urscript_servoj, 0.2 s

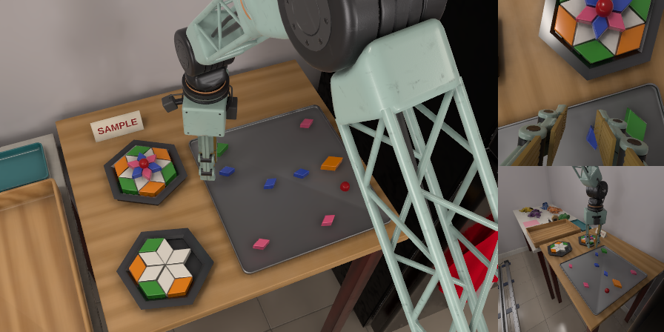R joints -7 46 94 1 41 -59, 854 105 74, -1 1 -100, 91 -42 -2, 40. Torso joints 149. Camera 184 319 1026, 53 -25 -81, -38 -92 4
servoj([-0.1226, 0.7945, 1.6388, 0.0151, 0.7209, -1.0279])
rq_move(197)
set_torso([0.149])

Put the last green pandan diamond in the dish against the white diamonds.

servoj([-0.0927, 0.8368, 1.5445, -0.0072, 0.7593, -1.0149])
